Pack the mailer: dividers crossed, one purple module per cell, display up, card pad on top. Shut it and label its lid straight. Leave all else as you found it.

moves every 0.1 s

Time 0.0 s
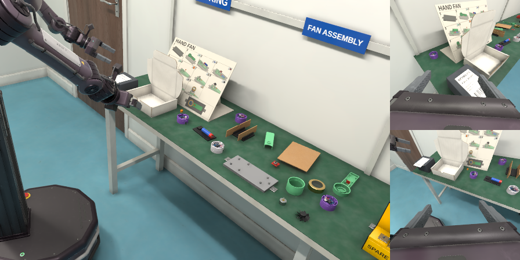C531 R448643532519562576597502474110e404546435 L408657677588546506503509400110e302563662

R499499499500500500460 L499499499
R508500492498504501460 L501495495499499503500
R522500480496509504460 L503488489498497508500
R532501471494513505460 L504482483498496513500
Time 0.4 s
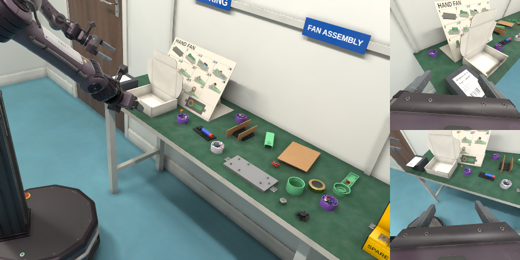C531 R453644528522565573595504468092e404544435 L408655675585551507504507400110e302560664

R537501467493515506460 L505478479497496516500
R538501465493515506460 L505477477496495516500
R537501465493515506460 L505477477496495516500
R536501465493516506466 L504477477497496516500
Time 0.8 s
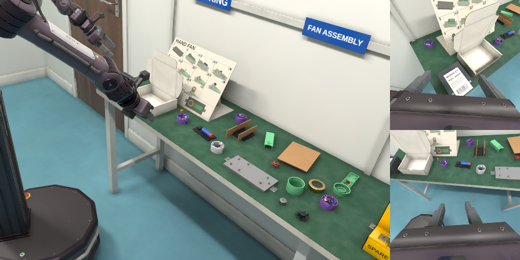C531 R472644512532576557582507444039e406542435 L412644664568573509511502401110e306546672

R537501465493516507500 L504476478497496516500
R536500466493515507500 L503477479496495516500
R534500468493515506500 L503478480496495516500
R533500468493514505500 L503479481497495515500
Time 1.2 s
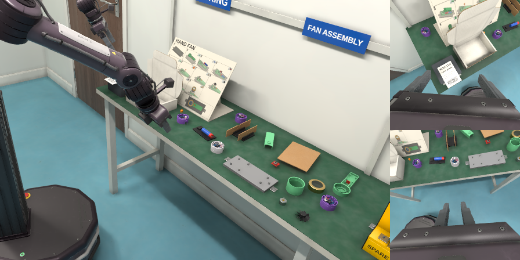C531 R489645497536584540566508425026e408545437 L414634655547588509518500402110e311546675

R533501467493514506500 L503480482497496513500
R535500465492516506500 L502485486498498510500
R536500465492516506500 L501493493499499505500
R534500467493515506500
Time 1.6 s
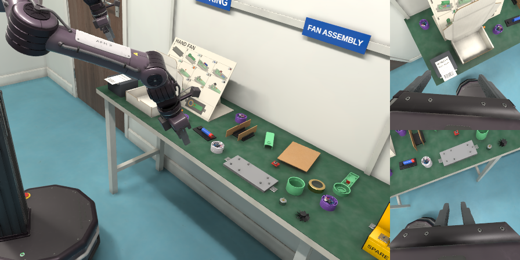C531 R504646484535591524549504413026e414553443 L415629650537592509521501402110e319559672

R530499470494514506500
R521499478495510504500
R509499490497505502500
hold
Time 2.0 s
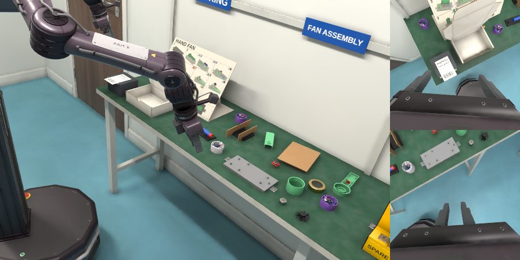C531 R514646475532594512535501406026e422557451 L415629650537593508522500402110e319559672

hold
hold
hold
R499498501 L499499501
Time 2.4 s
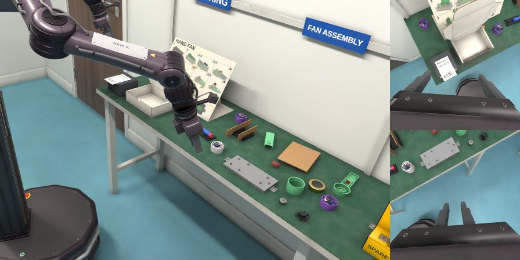C531 R514646475532594512535500406026e422557451 L415629650537593508521500402110e319559672

R498498501 L498499501
hold
hold
hold
R498500500 L498501500
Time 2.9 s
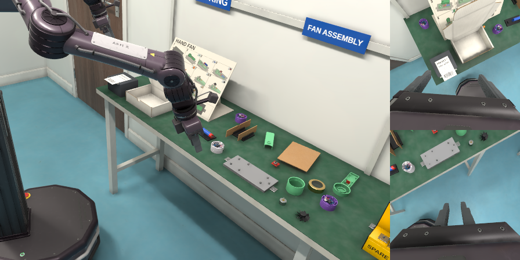C531 R514645475532594512535500406026e422557450 L415629650537593508522500402110e319559672

R499505501e501508502 L499506500e502511498
R499512501e501516502 L499513500e502519498
R498519500e501521502 L498519501e502522499
R499523500e502523503 L498524501e501523499
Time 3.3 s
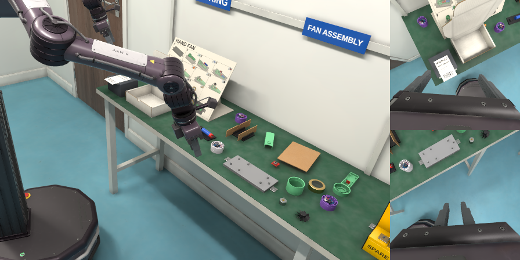C531 R514650475532594512535500406026e422563450 L415633650537593508522500402110e318565672

R499526500e502525504 L499527500e501525498
R499522501e501523503 L499523500e502524499
R498519500e501521501 L498519501500500500500e502522500
R498519499e501521501 L498519501e502522500
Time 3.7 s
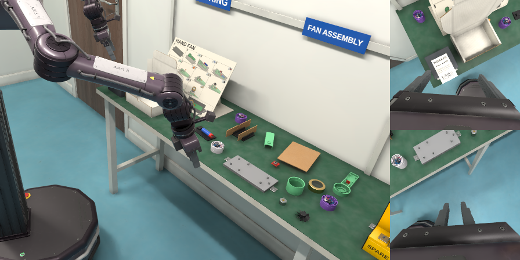C531 R514661475532594512535501406026e422573451 L415644650537593508522500402110e318574672

R499519500e501522502 L499520500e502523499
R499519500e502521502 L499520500e502523499
R499520500e502521502 L499520501e501523499
R499519500e501521501 L499520501e501522499
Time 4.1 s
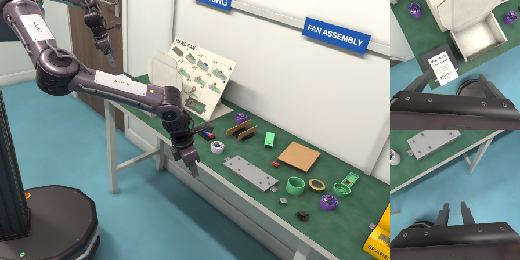C531 R514671475532594512535500406026e422582451 L415655650537593508521500402110e318584672

R498514501e501519500 L498516500e502521500
R498507500e500514499 L498508500e503515501
hold
L499500500
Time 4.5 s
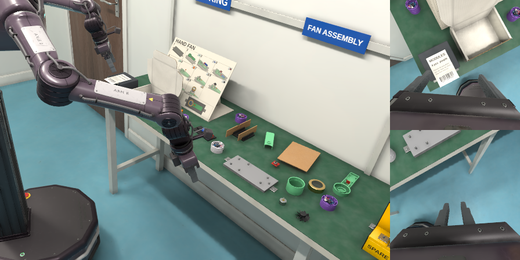C531 R514676475532594512535500406026e422588450 L415659650537593508522500402110e319590672

hold
hold
hold
B502500502
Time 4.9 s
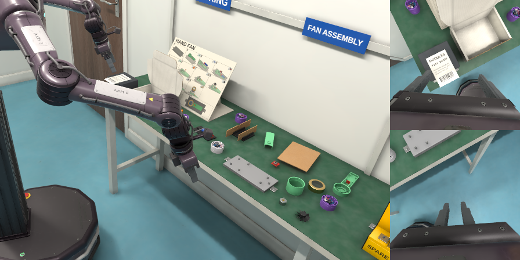C531 R514676475532594512535500406026e422588450 L415659650537593508521500402110e319590672

B509500511
B518500524
B528500536
R502501503 B537500546
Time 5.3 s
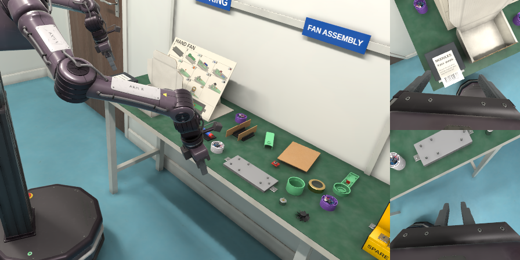C531 R522675485532594514539501408026e435588459 L414659655536593510526500404110e318590673

B543500553
B546500558
B547501560
B546501559
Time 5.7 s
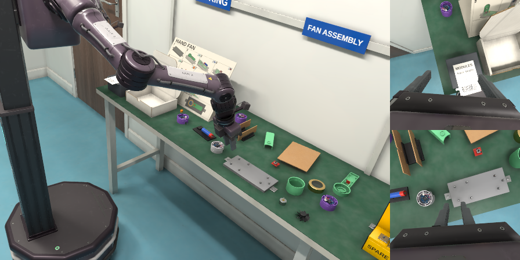C531 R552676530528594520556501417026e468588484 L414660676533593517544500410110e315590674

B543501555
B537501548
B530501539
B522500528
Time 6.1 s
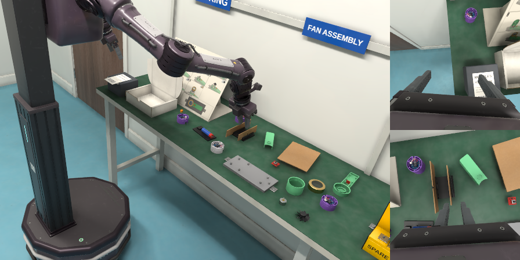C531 R568676569524594523568500427026e492588510 L409660693530593522557500418110e311589676

B512499515
hold
hold
hold
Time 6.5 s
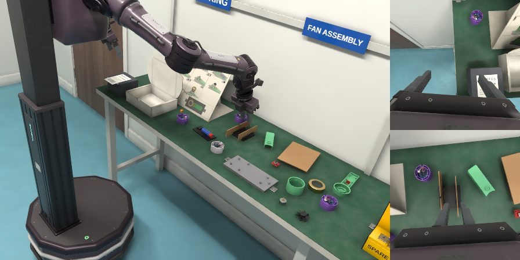C531 R570676575524594524570500429026e496587515 L408659695530593523559500420110e311589676

hold
hold
hold
hold
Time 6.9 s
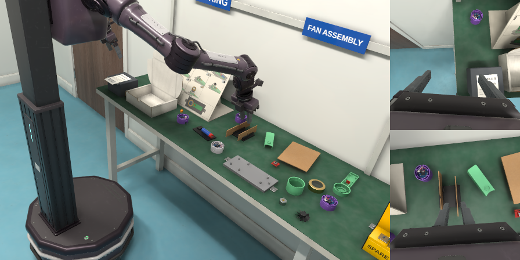C531 R570676575524594524570500428026e496588515 L408660695530593522560500420110e311590675

hold
hold
hold
R499509498
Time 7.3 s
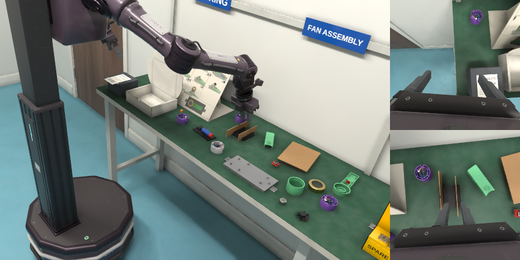C531 R570676575524594524570500429026e496588515 L408659695530593523560500420110e311590676

R499521497500501500500
R499529497
R500531496500501499500
R499527497
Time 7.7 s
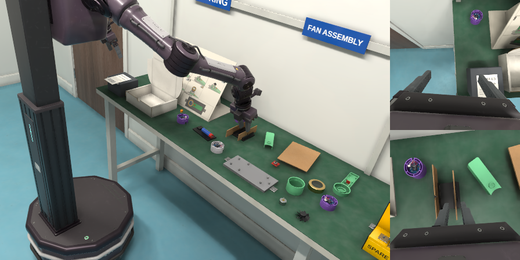C531 R570688574525594524569500428026e495592519 L408660695530593522560500420110e311590676

R499520499
R499510500
hold
hold
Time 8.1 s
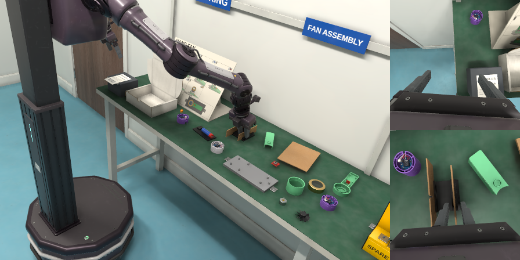C531 R570693574525594524569500428026e495595522 L408660695530593522560500420110e311590676

R498499499500500500474
hold
hold
hold
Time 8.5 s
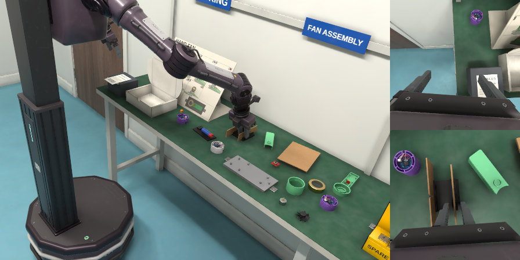C531 R570694573525594524569500428023e495595522 L408660695530593522560500420110e311590676

hold
hold
hold
hold
R499496500
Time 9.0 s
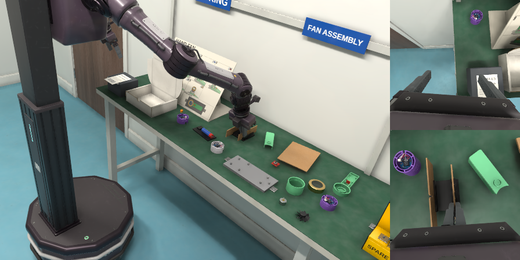C531 R570694573525594524569500428002e495595522 L408660695530593522560500420110e311590676

R499485500
R499475500500501500500
R498474501500506500500
R497481504500511500500
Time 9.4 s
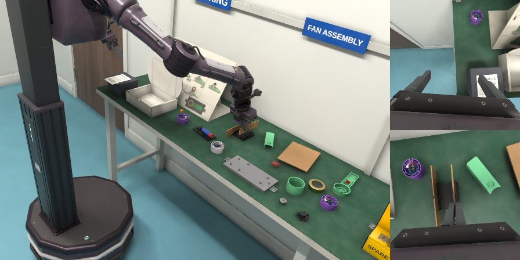C531 R570685574526594523566500425002e495591518 L408659695530593522560500420110e311590676

R497489507500515500500
R497496507500517500500
R497499507500517500500
R497499507500517500500
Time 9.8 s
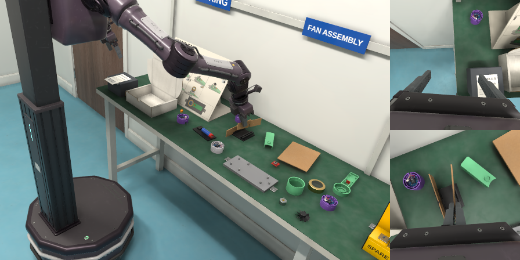C531 R569683577530594516546500411002e495593518 L408660695530593522560500420110e311590676

R496499506500517500500
R497499506500518499500
R496499507500517500500
R496499507500517500500
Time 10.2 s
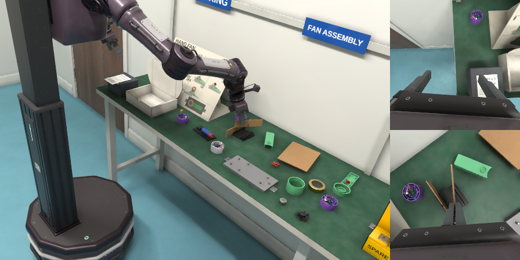C531 R568683580534594507520500402002e494596521 L408659695530593522560500420110e311590676

R496499507499517500500
R496499507500517500500
R496499506500517500500
R496499506500517500500
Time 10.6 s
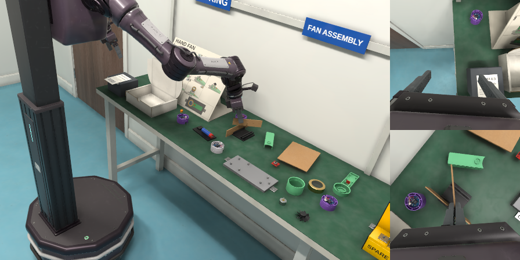C531 R566683583534594498494500400002e494599527 L408660695530593522560500420110e311590676

R496499506500517500500
R496499506500517500500
R496499507500518499500e497510520
R495499506499518500500
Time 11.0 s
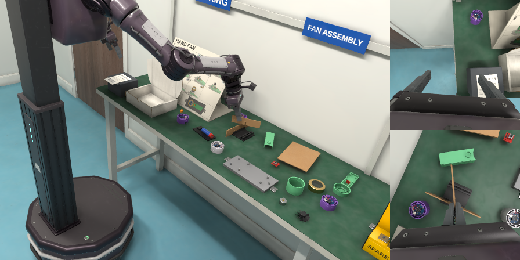C531 R565682586533594490470500404002e493603535 L408660695530593522560500420110e311590676

R494500506500517500500
R496499507500517500500
R496499506500517500500
R495499506500517500500
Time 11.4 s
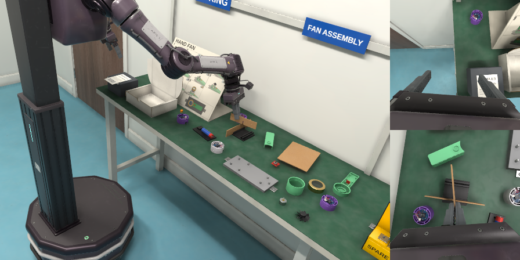C531 R563683589528594480443500418002e492605543 L408660695530593522560500420110e311590676

R495499506500516499500
R495499506500514499500
R497499503500508500500
hold
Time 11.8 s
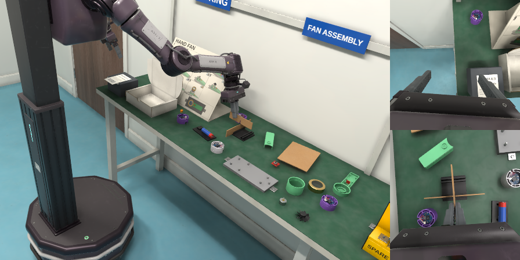C531 R562683592524594475428500431002e491606549 L408660695530593522560500420110e311590676

R499499499
hold
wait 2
R500499499
hold
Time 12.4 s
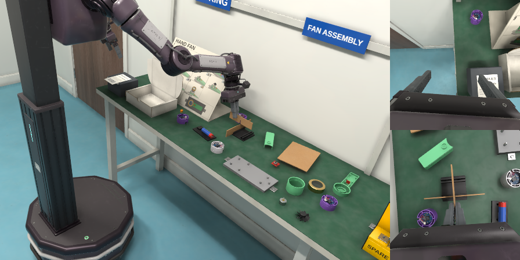C531 R562683592524594475428500431002e491606549 L408660695530593522560500420110e311590676

hold
hold
R498505500
R498510501501501500500
R498511502
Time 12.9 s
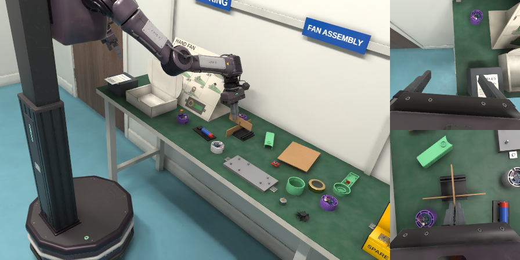C531 R562685592524594475428500431002e491606550 L408660695530593522560500420110e311590676

R499511501500500500500
R499511499
R499509499
R499505499
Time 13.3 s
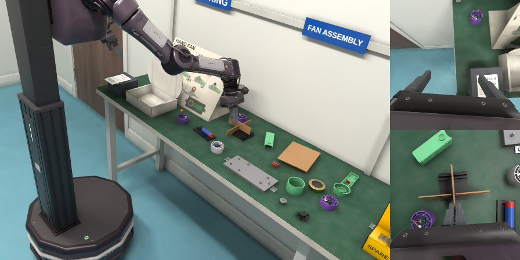C531 R561690592523594475427500431002e491606551 L408660695530593522560500420110e311590676

hold
hold
hold
hold
R499499499500500500524
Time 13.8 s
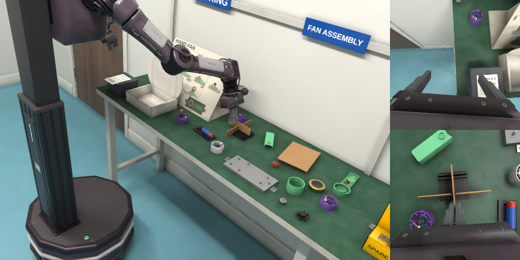C531 R561691592523594475427500431002e491606551 L408660695530593522560500420110e311590676

hold
hold
hold
hold
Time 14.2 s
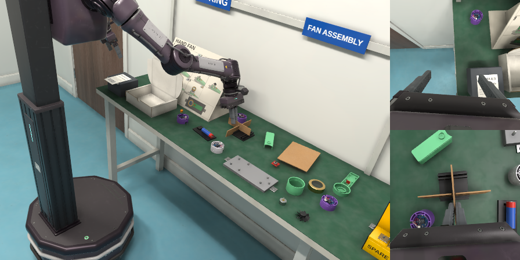C531 R561691592523594475428500431012e491606551 L408660695530593522560500420110e311590676

hold
hold
hold
R499496499
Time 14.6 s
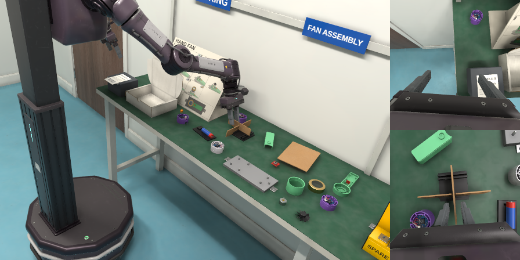C531 R561691592523594475427500431026e491606551 L408660695530593522560500420110e311590676

R499485499500499500500
R499479498500496500500
R500485497500490500500
R500494496500485500500
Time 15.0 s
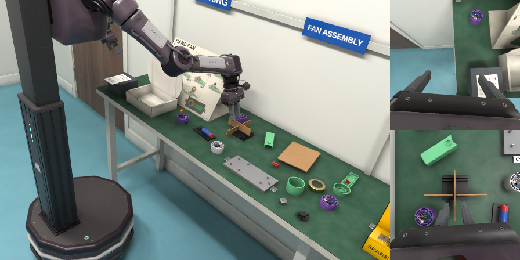C531 R562684592526594478436500424026e491606548 L408660695530593522560500420110e311590676

R500498495500483500500
R500499496501483500500
R499500496500483500500
R499499496500483500500
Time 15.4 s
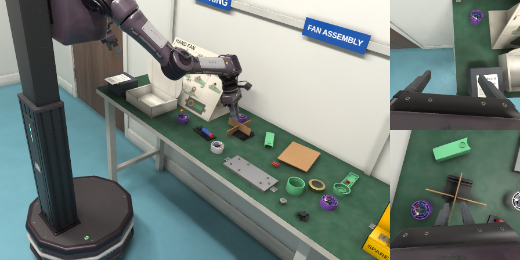C531 R562684590531594485458500409026e492605540 L408660695530593522560500420110e311590676

R499499496500483500500
R499499496500483500500
R499499496500482500500
R499500496500483500500
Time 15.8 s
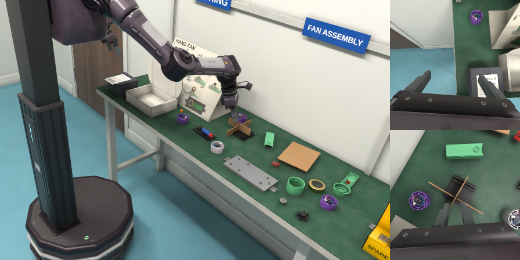C531 R562684588534594494484500401026e493602532 L408660695530593522560500420110e311590676

R500499496501483500500
R500499496501483500500
R499499496500483500500
R498499496500483500500
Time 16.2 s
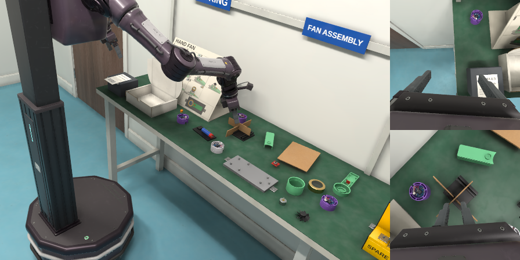C531 R562684587534594504510500401026e493599526 L408660695530593522560500420110e311590676

R498499497500483500500
R499499496500483500500
R499499496500482500500
R498499496501482500500
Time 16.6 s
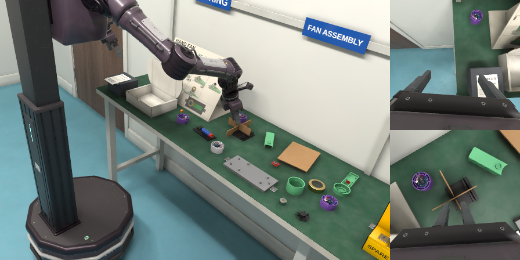C531 R562684586532594511534500406026e494596521 L408660695530593522560500420110e311590676

R498499496501483500500
R498500496500483500500
R499500496500483500500
R499501496500484500500
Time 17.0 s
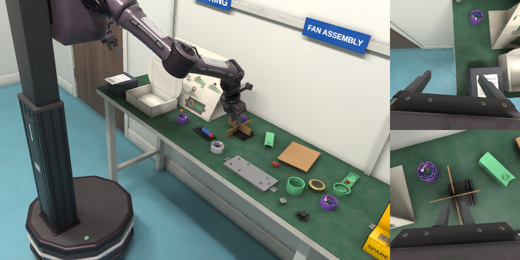C531 R562685584528594520557500418026e494593518 L408660695530593522560500420110e311590676

R498507497500487500500
R498514498500491500500
R498520499500495500500
R499519500
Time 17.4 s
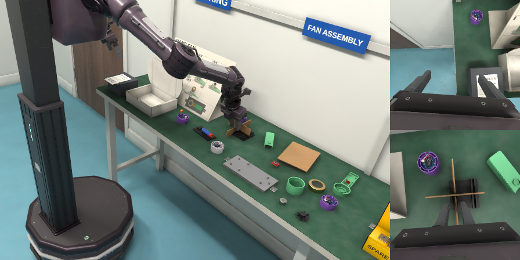C531 R561692583524594524569500428026e494594519 L408660695530593522560500420110e311590676

R499511500
hold
hold
hold
R499499499
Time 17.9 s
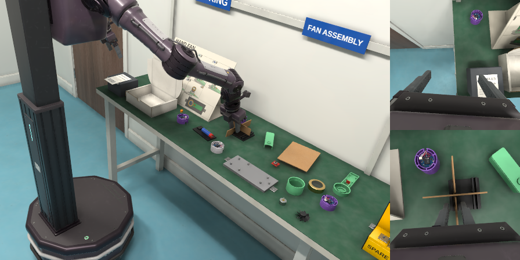C531 R561694583524594524569500428026e494595521 L408659695530593522560500420110e311590676

R499499499500500499474 L499500500500500500462
hold
hold
hold
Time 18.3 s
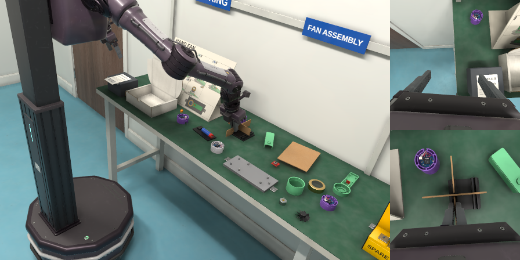C531 R561694583525594524569500428003e494595520 L408660695530593522560500420103e311590676

hold
hold
hold
hold
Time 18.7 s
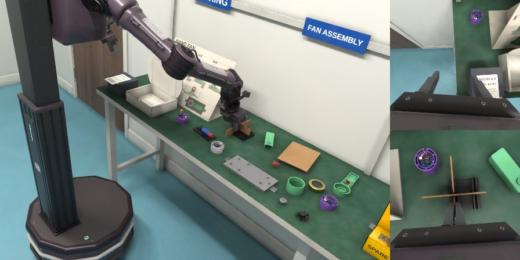C531 R561694583525594524569500428002e494595520 L408660695530593522560500420072e311590676

R499495500 L503501501
R499483499 L517506506500501499500
R498473496500498501500 L532511510501502499500
R494468490499493501500 L541514512501503499500
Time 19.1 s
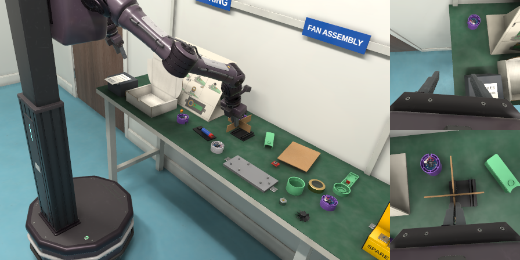C531 R561685582524594524571500430002e495592517 L418663698531592522558500418072e318597676

R490468484498487501500 L545515513501503498500
R487475479497484502500 L545515513501502498500
R486481480497483502500 L544515514501502498500
R484485485498483501500 L545515515501503498500
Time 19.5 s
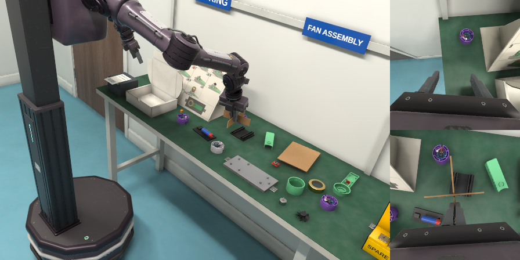C531 R556675574517595525586499449002e495582508 L438671705534591522554500416072e336608676

R482487490499482501500 L545515515501503498500
R480489496499482501500 L544515514502502498500
R478489501500483501500 L544516515502502498500
R475490505500483501500 L544516515501502498500e546501497
